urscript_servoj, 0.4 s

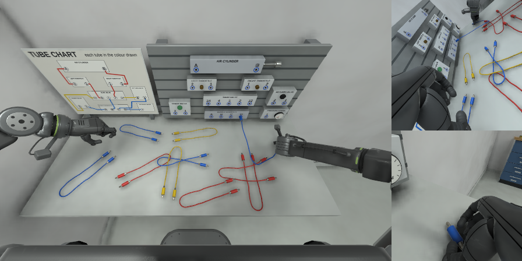R joints 66 60 -107 92 19 -65 165, 538 -421 3, 53 6 -85, 11 -99 0, 15, tips 14 20 90, 14 58 91, 5 37 62, -8 34 56, -18 33 50. L joints 116 92 -125 120 112 -44 -49, 420 305 195, 16 -7 -98, -47 87 -14, 14, tips 14 -21 91, 14 -58 91, 5 -36 63, -8 -34 56, -18 -33 50. Torso joints 711. Base. Head 0 52. Camera 128 0 614, 62 0 -78, 0 -100 0
servoj([1.1444, 1.0395, -1.8690, 1.6030, 0.3304, -1.1320, 2.8722]) # right
rq_move(209) # right
set_thumb([0.014, 0.020, 0.090]) # right
set_index([0.014, 0.058, 0.091]) # right
set_middle([0.005, 0.037, 0.062]) # right
set_ring([-0.008, 0.034, 0.056]) # right
set_little([-0.018, 0.033, 0.050]) # right
servoj([2.0231, 1.6132, -2.1903, 2.0880, 1.9585, -0.7618, -0.8632]) # left
rq_move(211) # left
set_thumb([0.014, -0.021, 0.091]) # left
set_index([0.014, -0.058, 0.091]) # left
set_middle([0.005, -0.036, 0.063]) # left
set_ring([-0.008, -0.034, 0.056]) # left
set_little([-0.018, -0.033, 0.050]) # left
set_torso([0.711])
set_base([0.000, 0.000, 0.0000])
set_head([-0.0010, 0.8998])

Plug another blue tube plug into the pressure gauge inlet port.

servoj([1.1370, 1.0312, -1.8686, 1.5909, 0.3257, -1.1268, 2.8776]) # right
rq_move(225) # right
set_thumb([0.015, 0.025, 0.090]) # right
set_index([0.015, 0.053, 0.091]) # right
set_middle([0.005, 0.036, 0.062]) # right
set_ring([-0.008, 0.034, 0.055]) # right
set_little([-0.018, 0.033, 0.049]) # right
rq_move(209) # left
set_thumb([0.014, -0.020, 0.091]) # left
set_ring([-0.008, -0.034, 0.055]) # left
set_head([-0.0018, 0.8973])
